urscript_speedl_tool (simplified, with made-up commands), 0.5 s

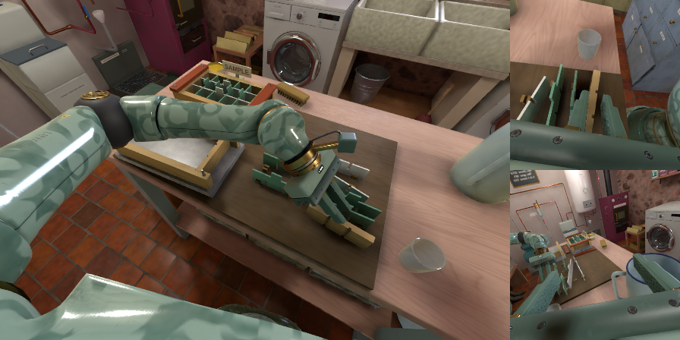R 548 185 148, -65 13 75, 75 0 66, 110. L 167 371 172, 63 64 -45, -58 0 -81, 20. Base. Camera 461, 0 81 59, 100 0 0

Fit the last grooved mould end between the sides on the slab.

right: speedl(in_tool([0.000, 0.000, 0.000, 0.00, 0.00, 0.00]), a=5)
right: rq_move(0)
left: speedl(in_tool([-0.039, -0.003, 0.033, 0.01, 0.00, -0.01]), a=5)
left: rq_move(209)
set_base([0.000, 0.000, 0.000])
